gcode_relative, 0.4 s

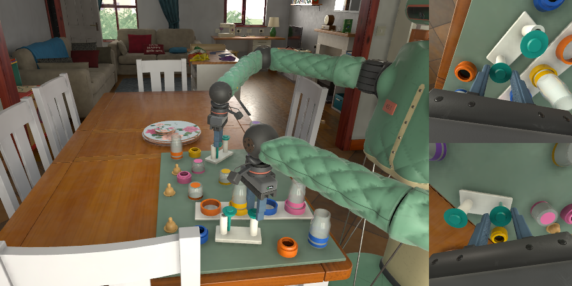R 721 -278 879, 3 -2 -100, 44 90 0, 39. L 713 200 880, 0 0 -100, 24 -97 0, 39. Base. Camera 958 870 1393, -17 -90 -40, -98 19 1

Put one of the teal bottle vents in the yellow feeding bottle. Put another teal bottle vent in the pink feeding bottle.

T1 G91 G1 X0.6 Y0.0 Z35.0 A-0.2 B0.1 C4.5 S37.0
T2 G91 G1 X-0.2 Y-0.1 Z31.2 A0.1 B0.1 C10.3 S36.9
